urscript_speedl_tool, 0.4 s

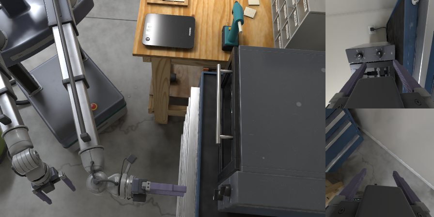R -361 1078 126, 17 94 -29, -87 0 -50, 80. L 57 855 109, 100 0 -9, 0 100 0, 80. Camera 1918, 0 92 40, 100 -1 0

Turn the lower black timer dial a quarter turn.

halt
